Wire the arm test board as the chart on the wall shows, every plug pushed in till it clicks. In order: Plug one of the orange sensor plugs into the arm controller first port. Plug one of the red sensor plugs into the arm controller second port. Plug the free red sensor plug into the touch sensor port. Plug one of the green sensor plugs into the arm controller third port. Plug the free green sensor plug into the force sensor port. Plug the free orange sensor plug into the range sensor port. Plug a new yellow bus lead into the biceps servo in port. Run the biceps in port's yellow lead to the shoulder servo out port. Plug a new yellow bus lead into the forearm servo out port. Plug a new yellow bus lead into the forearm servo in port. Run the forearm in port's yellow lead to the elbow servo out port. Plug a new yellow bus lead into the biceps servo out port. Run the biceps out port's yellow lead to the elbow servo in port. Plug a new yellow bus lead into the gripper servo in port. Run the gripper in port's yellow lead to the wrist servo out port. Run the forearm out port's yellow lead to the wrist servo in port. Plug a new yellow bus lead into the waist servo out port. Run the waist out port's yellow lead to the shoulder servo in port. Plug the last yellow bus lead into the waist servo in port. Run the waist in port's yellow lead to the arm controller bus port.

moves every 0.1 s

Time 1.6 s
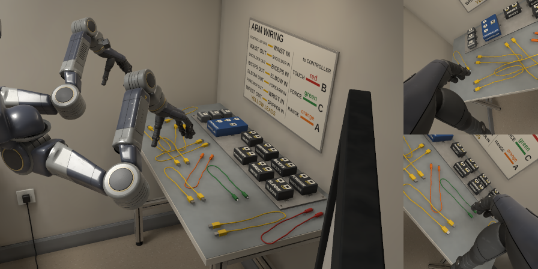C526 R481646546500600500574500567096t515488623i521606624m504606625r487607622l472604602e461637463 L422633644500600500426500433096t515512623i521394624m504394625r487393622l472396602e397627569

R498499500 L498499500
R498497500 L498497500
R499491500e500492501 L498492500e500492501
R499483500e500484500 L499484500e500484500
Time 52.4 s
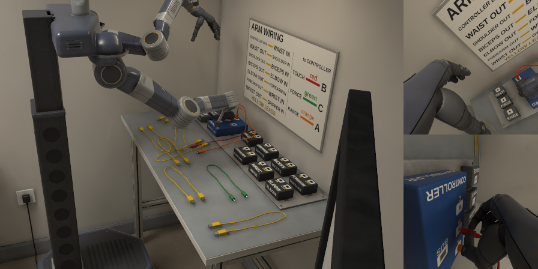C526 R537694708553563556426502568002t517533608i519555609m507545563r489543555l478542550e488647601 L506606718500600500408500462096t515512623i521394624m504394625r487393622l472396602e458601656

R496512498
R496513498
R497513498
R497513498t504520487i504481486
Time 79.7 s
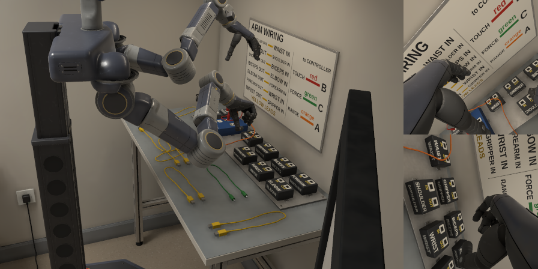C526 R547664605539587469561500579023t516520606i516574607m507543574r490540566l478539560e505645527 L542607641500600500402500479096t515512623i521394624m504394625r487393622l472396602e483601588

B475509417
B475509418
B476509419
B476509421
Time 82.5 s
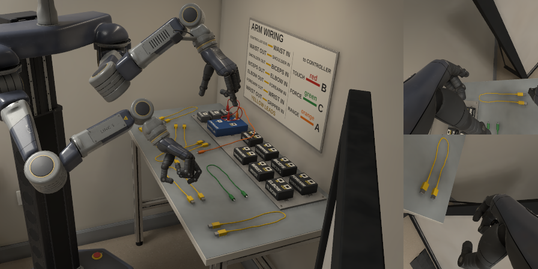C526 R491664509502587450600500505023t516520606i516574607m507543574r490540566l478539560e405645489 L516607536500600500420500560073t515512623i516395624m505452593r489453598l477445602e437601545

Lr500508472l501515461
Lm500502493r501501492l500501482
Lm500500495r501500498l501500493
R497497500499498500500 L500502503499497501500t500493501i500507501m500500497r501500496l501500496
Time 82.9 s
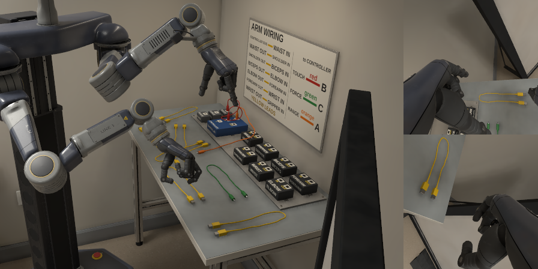C526 R491664508502587450600500505023t516520606i516574607m507543574r490540566l478539560e405645489 L516607536500600500420500560072t515512623i516395624m506456576r490460570l478462563e437601545

R492494497497494499500 L501507506497492502500t500488501i500511501
R484490492494490499500 L503516510495487503500t500487501i500512501
R474488486493487499500 L504527514494483503500t500489498i499513492
R466488480492486498500 L505537518493481503500t500489492i500514487
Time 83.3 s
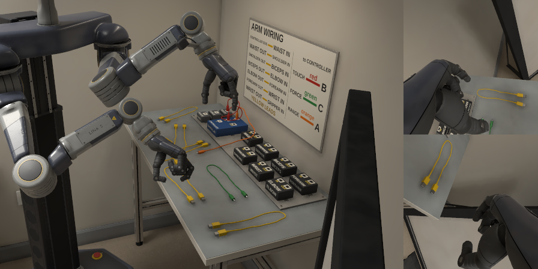C526 R485660505511583445598500519023t516520606i516574607m507543574r490540566l478539560e397646483 L518614539496600493410500544050t515498624i515410624m506456575r490460566l479461560e436606545

R458488476491484498500e447507477 L506545521492480502500t501487483i501513483e491529501
R454487473491483497500e437505478 L507551524491480502500t500490485i501510489e490531502
R452487472492483497500 L507554525492480502500t500490489i500503495e492534505
R451488471492483496500 L508555525492481501500t499496496i500503499e491536507
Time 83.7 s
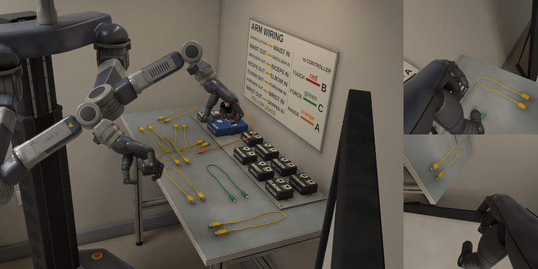C526 R466654493529574439590500543023t516520606i516574607m507543574r490540566l478539560e369649475 L521636548496598479401500515028t516484608i516425608m506456575r490460566l479461560e432620546

R452489471492483495500 L508555524492482500500t500497499e488534508
R453490472492483495500 L507556523493482499500t500498499i500503499m500500499r500500499l500500499e487532510
R456490474493483495500 L506557523493483499500t501499500i500501500e486532512
R461492476494485495500 L506557522493484499500t501497499i501504499e487531513
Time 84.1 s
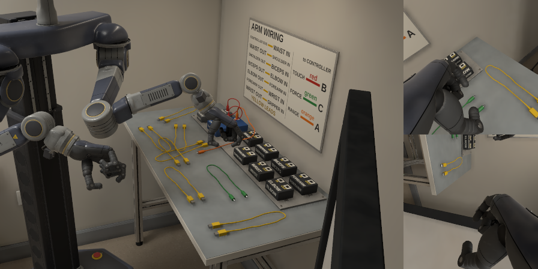C526 R446649481551563441576500565023t516520606i516574607m507543574r490540566l478539560e333647481 L525661558504595468401500488023t516480606i517427607m506456574r490460566l479461559e426635551

R467493478495487495500 L506557522493484498500t500500501i500500501e488528514
R474495482496488496500 L506556520494486498500m500500501r500500501l500500501
R482497488496489496500 L505552517495488498500
R490498493497492496500 L504547513497490499500i500499500
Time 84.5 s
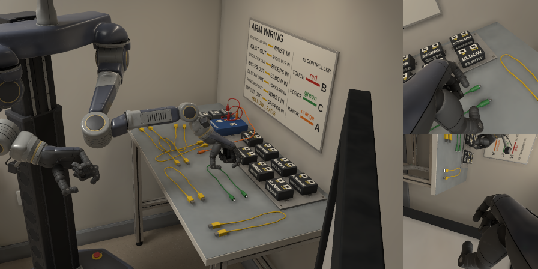C526 R435647474566555448562500578023t516520606i516574607m507543574r490540566l478539560e316644491 L528685566514591461406500467023t516480607i517427608m506456574r490460566l478461560e422647557

R496498497 L503541511498493499500
L501535508
R500500501 L501529506
L500521504
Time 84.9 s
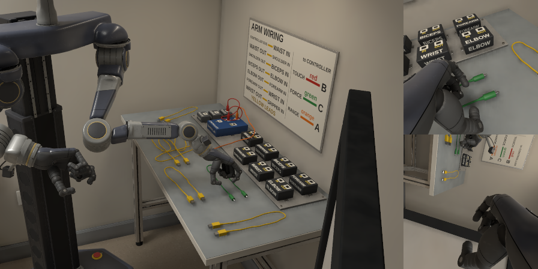C526 R434647473568553450560499580023t516520606i516574607m507543574r490540566l478539560e316645492 L529702569517590460408500461023t516480607i517427608m506456575r490460567l478461560e420654563

L500510502
hold
hold
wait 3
R500499503 L499499502
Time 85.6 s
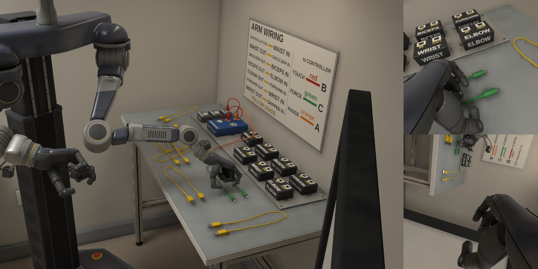C526 R434647473568553450560500580023t516520606i516574607m507543574r490540566l478539560e316645492 L529704569517590460408500461023t516480607i517427608m506456575r490460567l478461560e420655564

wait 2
L500499501
hold
L501503501t501494500i500505500
L503511501
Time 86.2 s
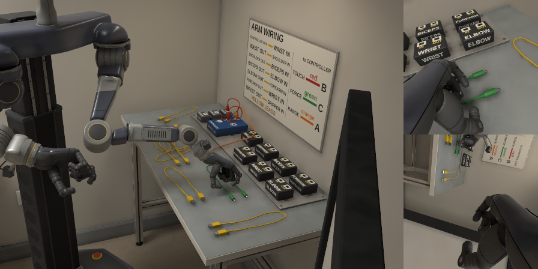C526 R434647473568553450560500580023t516520606i516574607m507543574r490540566l478539560e316645492 L529704569517590460408500461022t516479607i517427608m506456575r490460567l478461560e420655564

L503514501i501505500e505501501
L503511499i501505500e504499500
L503507494i500505500
R499500501 L505504490t500499499i500505500
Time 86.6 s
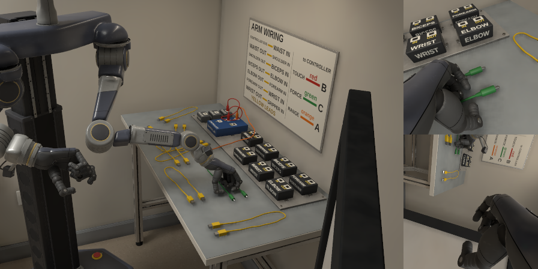C526 R434647473568553450560500580023t516520606i516574607m507543574r490540566l478539560e316645492 L531710568517590460408500461013t517474607i518434608m506456575r490460567l478461560e422655564

L506503486t500498499i500505500
L506504486t501496500i501505500
L504504490i501505500
L502503496t500496500i500505500
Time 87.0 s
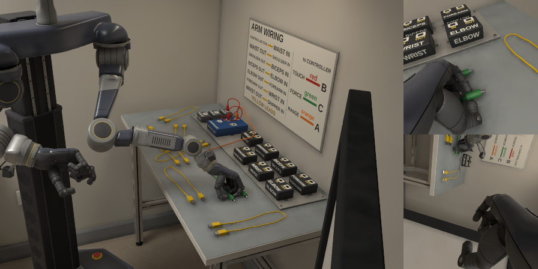C526 R434647473568553450560499580023t516520606i516574607m507543574r490540566l478539560e315645492 L533711562517590460408500461007t518470606i518440608m506456575r490460567l478461560e424652562

Li500505500
Lt499497500i500505500
Lt500499499i500502499r500500499
Lt501492496i502508495m500500497r500500498l501500498
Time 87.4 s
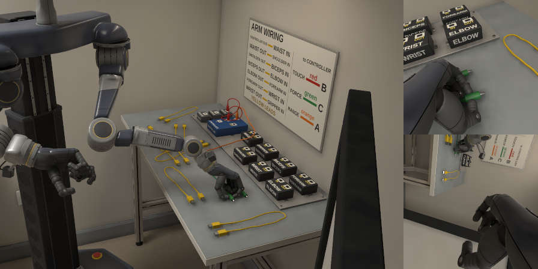C526 R434647473568553450560500580023t516520606i516574607m507543574r490540566l478539560e316645492 L534711562517590460408501461003t518468606i519444608m506456575r490460566l478461560e425652562

Lt502485492i503514490r500500497
L499499501t502483491i504516489m500500497r500500497l501500497
L499493502501500501500t501483491i503517489m500500497r500500497l501500497
L499487502503500502500i503517490m500500497r500500497
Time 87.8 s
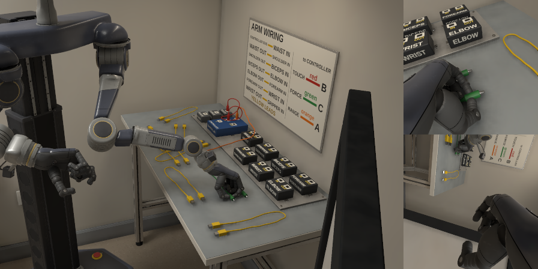C526 R434647473568553450560500580023t516520606i516574607m507543574r490540566l478539560e315645492 L534710562516590461408500461000t518466605i519444607m506456571r490460563l479461557e425651561

L499484502507500503500t501488494i503513493m500500497r500500497l501500498
L498482503511500504500t500493497i501509496m500500497r500500497l500500498
L498480504514500506500m500500497l500500498
L499480504515500507500m500500497r500499497l500500498
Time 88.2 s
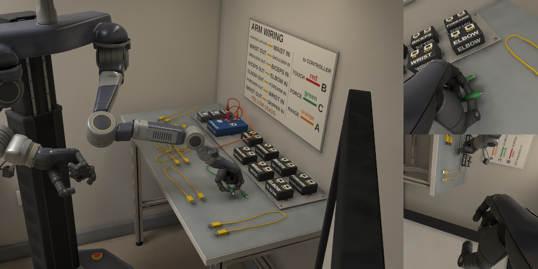C526 R434647473568553450560500580023t516520606i516574607m507543574r490540566l478539560e315645492 L533703563511596475408500461001t518466606i518444608m506456567r491461560l479461554e426643555

L499480504516500507500t501491495i503511493m500500497l500499498
L499481505515500507500t501493496i502509494m500500497
L499482504514500506500t501492496i502510494m500499498r499499499l500499499e507488494
L499483503512500505500t500493496i502509495r499499499l500499499
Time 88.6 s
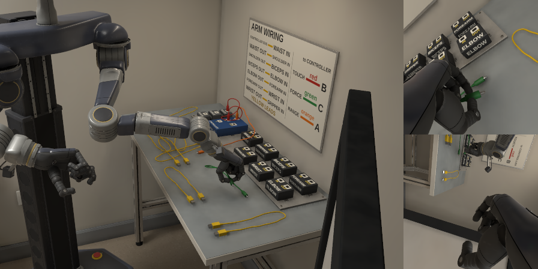C526 R434647473568553450560500580023t516520606i516574607m507543574r490540566l478539560e315645492 L532694565501600498408500461001t518466606i519444608m506456563r490459557l479460552e429637552

L499483502508500504500m500499499
L500486503505500502500r500499499l500499499
L500493502r500498499
hold
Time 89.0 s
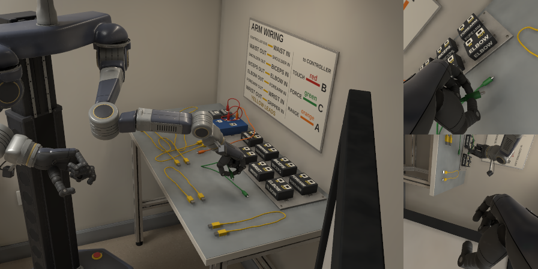C526 R434647473568553450560500580023t516520606i516574607m507543574r490540566l478539560e315645492 L532689566498600506408500461001t518466606i519444608m506455562r490458556l478458551e430635551

hold
hold
hold
L499501501
hold
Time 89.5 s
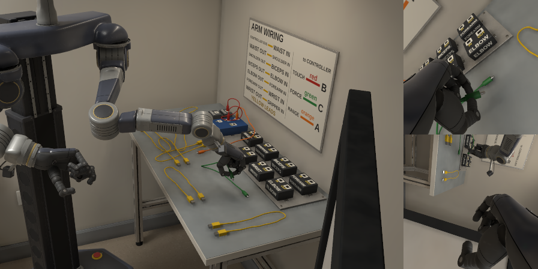C526 R434647473568553450560500580023t516520606i516574607m507543574r490540566l478539560e315645492 L532689566498600506408500461001t518466606i519444608m506455562r490457556l478458551e430635551

hold
hold
B500499502
B501497510
B502493522
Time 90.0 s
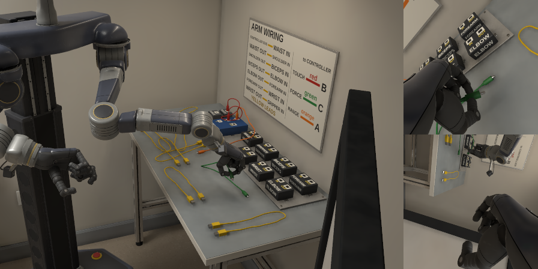C526 R435647473569553450559500581023t516520606i516574607m507543574r490540566l478539560e316645491 L532689567498600506408500460001t518466606i519444608m506455562r490457556l478458551e430635551

B503489534
B505486545
B507483555
B507480563
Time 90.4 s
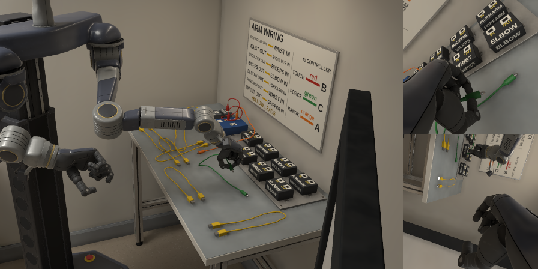C526 R448647476575553460547500588023t516520606i516574607m507543574r490540566l478539560e328645478 L531689582497600506415500448001t518466606i519444608m506455562r490457556l478458551e433635553

B507478569
B508477573
B509477575
B509477574
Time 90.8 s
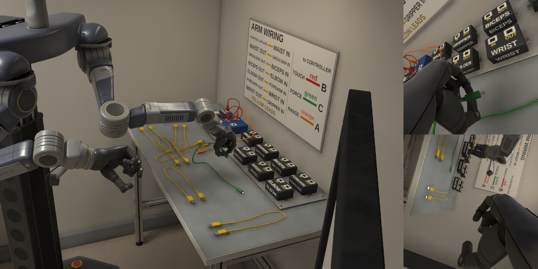C526 R468647484582553478527499596023t516520606i516574607m507543574r490540566l478539560e352645459 L526689606496600505428500430001t518466606i519444608m506455562r490457556l478458551e437635556

B509478572
B508479568
B507481562
B506483554
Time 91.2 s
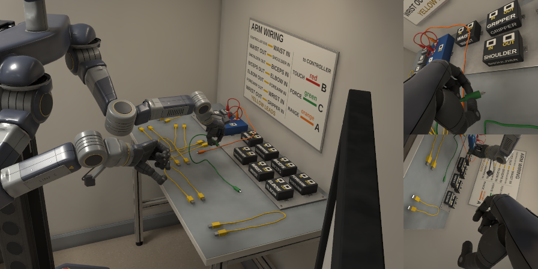C526 R487647496585553495506500600023t516520606i516574607m507543574r490540566l478539560e377645447 L518689627494600504444500417001t518466606i519444608m506455562r490457556l478458551e441635559

B504486544
B503490533
B502493521
B501497509
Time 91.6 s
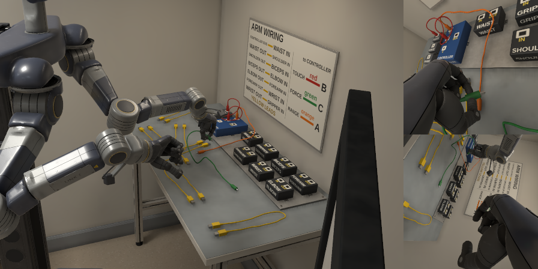C526 R494647503585553504495500600023t516520606i516574607m507543574r490540566l478539560e391645443 L511689637494600503453500411001t518466606i519444608m506455562r490457556l478458551e442635561

hold
hold
Lt501493496
hold
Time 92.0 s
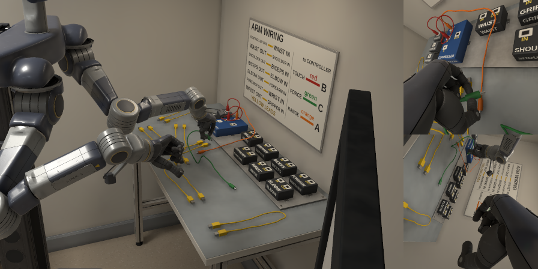C526 R494647504585553504495500600023t516520606i516574607m507543574r490540566l478539560e391645443 L511689638494600503454500411001t518466606i519444608m506455562r490457556l478458551e442635561

hold
hold
hold
hold
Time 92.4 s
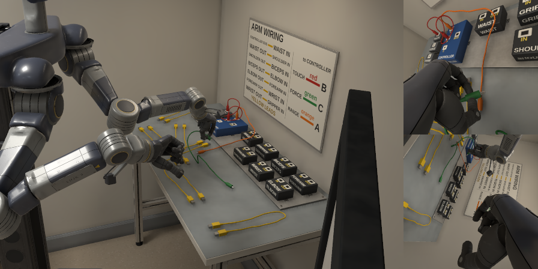C526 R494647503585553504495500600023t516520606i516574607m507543574r490540566l478539560e391645443 L511689637494600503454500411001t519466606i519444608m506455562r490457556l478458551e442635561

hold
hold
hold
L497493503501502501500
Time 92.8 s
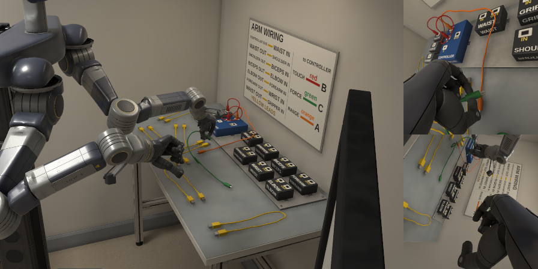C526 R494647504585553504495500600023t516520606i516574607m507543574r490540566l478539560e391645443 L511689637494600503454500411001t519466606i519444608m506455562r490457556l478458551e442635561

L495485506501504502500
L492478510501506503500
L489472514502506504500
L486465518504507503500e507484499
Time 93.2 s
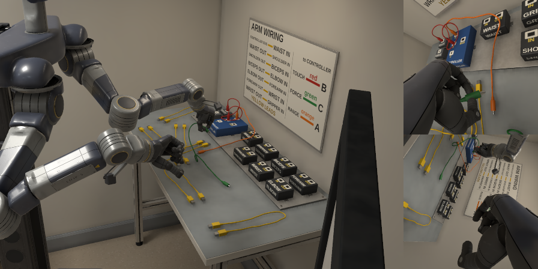C526 R494647504585553504495500600023t516520606i516574607m507543574r490540566l478539560e391645443 L508680641490599507447500415001t519466606i519444608m506455562r490457556l478458551e443631561

L482460522505508503500e506484498
L479456524510508500500e500491496
L478454525515507496500e493498492
L478454525516507494500t501492496i502510494
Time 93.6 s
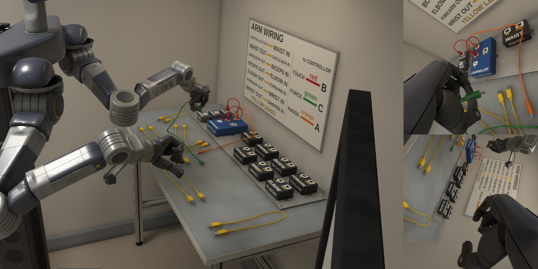C526 R494647504585553504495500600023t516520606i516574607m507543574r490540566l478539560e391645443 L500661652493597523437513423001t519466606i519444608m506455562r490457556l478458551e443627558

L478455526516507493500
L478455528516507493500t501493497
L478456529516507493500t501490495i497511492
L478457530516507492500t502491495
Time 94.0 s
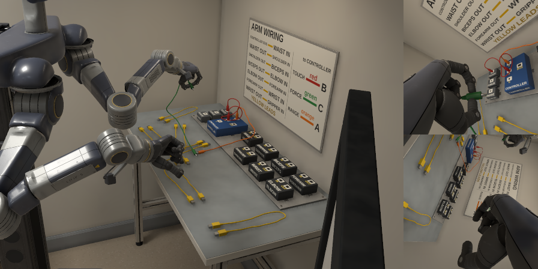C526 R494647504585553504495500600023t516520606i516574607m507543574r490540566l478539560e391645443 L491641665507589545432537436002t518466607i525445608m506455562r490457556l478458551e443629559

L479457531515507492500t502489494i496512492
L479458532515507492500t503487492i496513491
L480460534515507491500t504485491i498514489
L483463538515509492500t504484490i501516488e525513550
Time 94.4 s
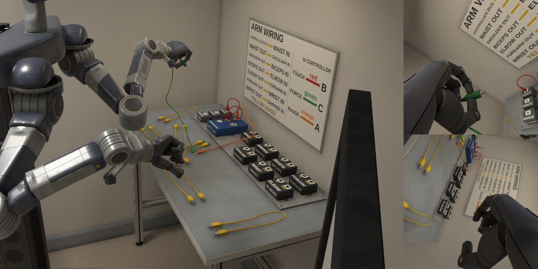C526 R494647503585553505495500600023t516520606i516574607m507543574r490540566l478539560e391645443 L483621679523574563433559455001t518466606i520445608m506455562r490457556l478458551e450636572

L487470540514511495500t504482490i503517488e525510560
L497496536512514503500t502482490e514517557
L507525529509515512500e500524545
L512543517506513517500e489528526
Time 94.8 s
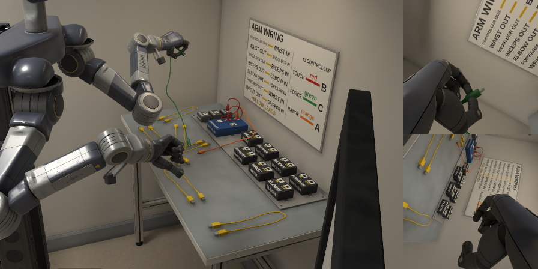C526 R494647504585553504495500600023t516520606i516574607m507543574r490540566l478539560e391645443 L483619695533564569424561480001t520466606i519445608m506455562r490457556l478458551e457643595

L513551506504510519500t501484492i503515490e483528510
L515553501504508519500t501486493i503514491e480527501
L517552499504508519500t500489495i502511493e480523498
L520552499504507520500t500493497i501508495r500499499e482519498
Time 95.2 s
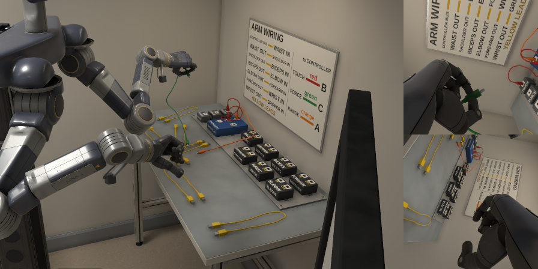C526 R494647504585553504495500600023t516520606i516574607m507543574r490540566l478539560e391645443 L490642696523568570407537496001t520466606i520445608m506455562r490457556l478458551e449654598

L522552501505507519500t500492496i501509494e485516499
L525550502505507518500i500510494e489511501
L529548503505506517500t501490495i503511493e494506503
L532546506505505512500t501488494i503512492e497503506
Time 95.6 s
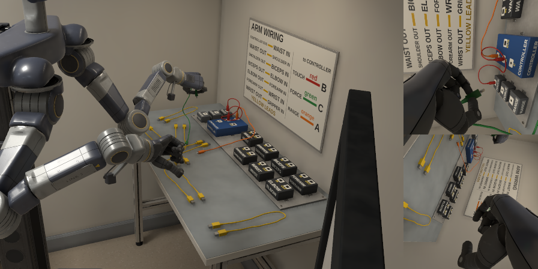C526 R494647504585553504495500600023t516520606i516574607m507543574r490540566l478539560e391645443 L501665697511567573401509507001t520466606i519445608m506455562r490456555l478458551e444659598

L534543508504505507500t501486493i503514491e501501510
L534537510502504503500t501484491i504516489e505498512
L533530511501502500500t501482490i504517488e509494514
L531522511
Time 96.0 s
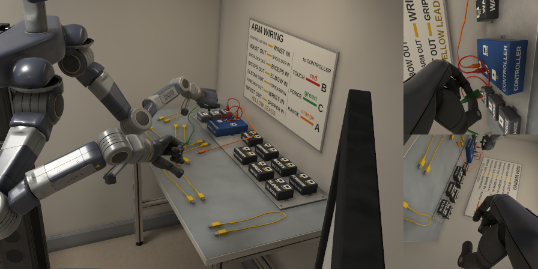C526 R494647504585553504495500600023t516520606i516574607m507543574r490540566l478539560e391645443 L516682701510565576401501513001t520466606i519445608m506455562r490456555l478458551e446658604

L528517511t501483490
L524512510
L519508508
L510503505
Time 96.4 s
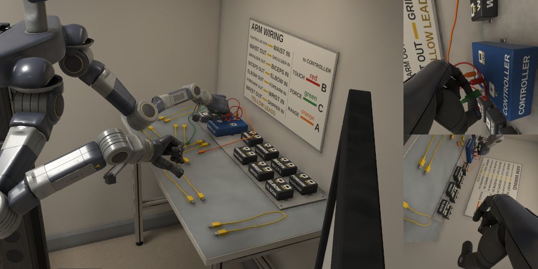C526 R494647504585553504495500600023t516520606i516574607m507543574r490540566l478539560e391645443 L527689705510565576401501513001t520465606i519445608m506455562r490456555l478458551e450654610

hold
L499498501t501485491i504516489
Lt500489494i502512492
L499499501t500493497i502508495m500500499l500499499
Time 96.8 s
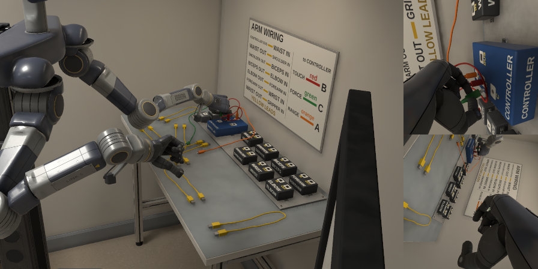C526 R494647504585553504495500600023t516520606i516574607m507543574r490540566l478539560e391645443 L528689705511565576401502513001t520466606i519445608m506455562r490456555l478458551e451654611

L499502505501500501500
L499505510501500502500i500509494
L499505508500500502500m500500501l500500501
L499503502
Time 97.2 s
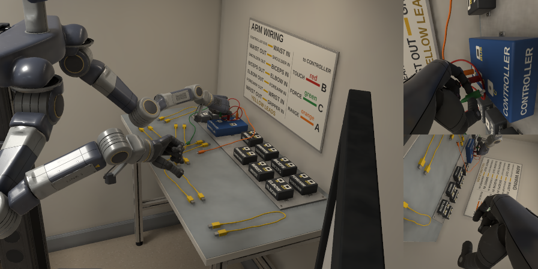C526 R494647504585553504495500600023t516520606i516574607m507543574r490540566l478539560e391645443 L528691708509564576401499512001t519466606i520444608m506455562r490456555l478457550e451653614

L499504499500500501500
L499505500
L499505500
L499504498
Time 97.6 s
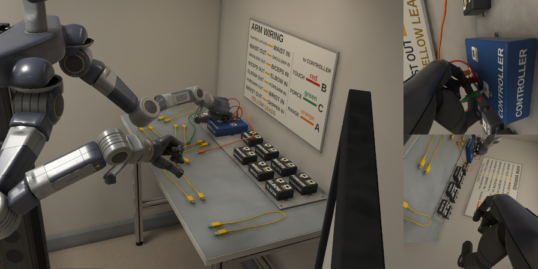C526 R494647504585553504495500600023t516520606i516574607m507543574r490540566l478539560e391645443 L528693708509564576401498512001t519466606i520445608m506455563r490456555l478458551e451653614

L498503495t501492496r500500501
L497503492t501490495i501511493
L497504491t502488494i502513492e499501491
L498503491t502486493i501515490
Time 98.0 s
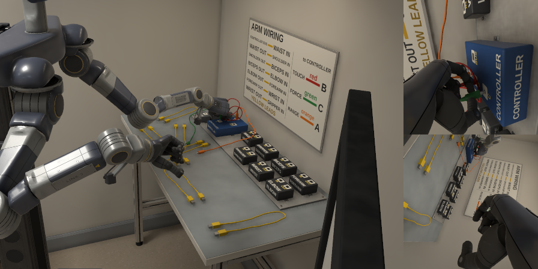C526 R494647504585553504495500600023t516520606i516574607m507543574r490540566l478539560e391645443 L528693706509564577401499512001t518466606i523444609m506455563r490456556l478458551e451654612

L497503493t503485492i500518487
Lt504483490i503518486
Li504518487
hold
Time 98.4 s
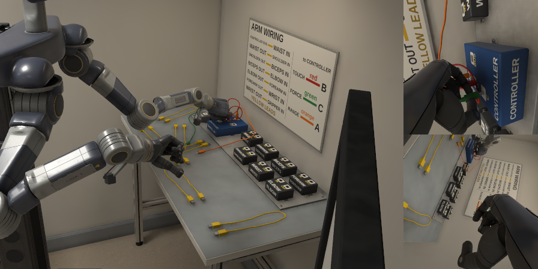C526 R494647504585553504495500600023t516520606i516574607m507543574r490540566l478539560e391645443 L527693705509564577401499512001t518465606i519444608m506455563r490456556l478458551e450654610

hold
L499503496
L499503495
L499504496
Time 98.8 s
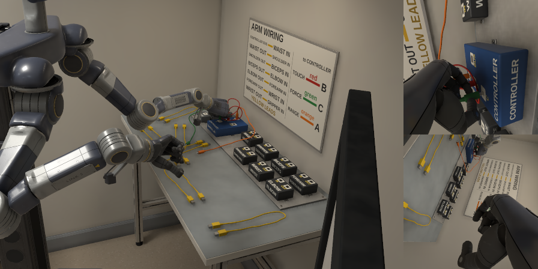C526 R494647504585553504495500600023t516520606i516574607m507543574r490540566l478539560e391645443 L527693704509564577401499512001t518466606i519444608m506455563r490456556l478458551e450654610

L500506497
L499507497
L499509497
L499510497
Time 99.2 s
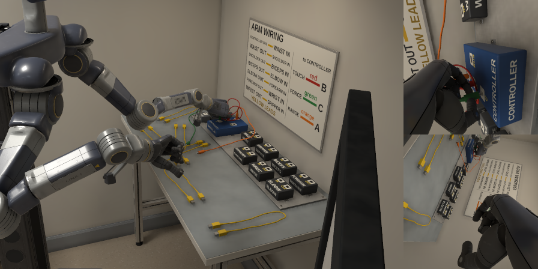C526 R494647504585553504495500600023t516520606i516574607m507543574r490540566l478539560e391645443 L527694704509563577401499512001t517465606i518444608m506455563r490456556l478458551e450654610

L499511497
L499512497
L498513497
L498514497
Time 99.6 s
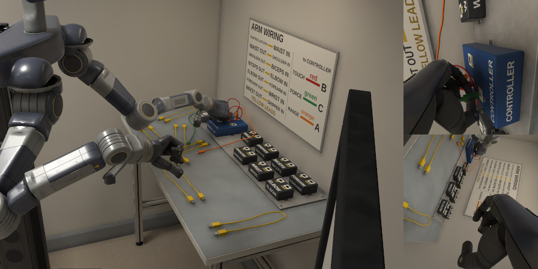C526 R494647503585553504495500600023t516520606i516574607m507543574r490540566l478539560e391645443 L527694704509563577401499512001t516465606i518444608m506455563r490456556l478458551e450655610

L499514498
hold
Lt503483490
hold
hold
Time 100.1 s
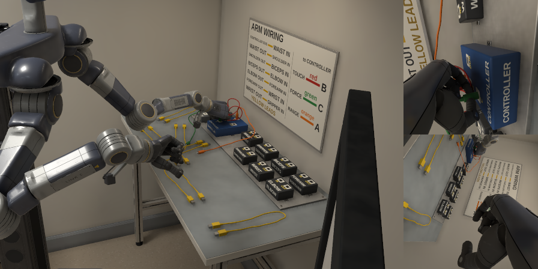C526 R494647503585553505495499600023t516520606i516574607m507543574r490540566l478539560e391645443 L527695704509563577401499512001t516465606i518444608m506455563r490456556l478458551e449655611

L499503499t502491495i502510494
L499498500500500500500t501500500i500501500
L499496500t500502500i500499500
L499496500t500503500i500497500
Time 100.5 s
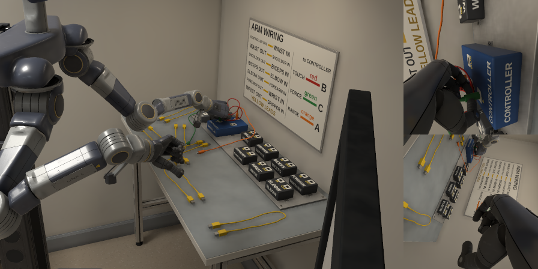C526 R495647504585553504495500600023t516520606i516574607m507543574r490540566l478539560e391645443 L527695704509563577401499512003t517467606i518443609m506455563r490456556l478458551e449655610

L498490498t499504500i499496500
L496481494t499507501i499490499m500501503r500501502l500501501
L492472490498502500500t499512501i498485499m500501507r500502506l501503503e502497488
L487466489496504501500t500509501m500502507r500501504l501501503e503496490
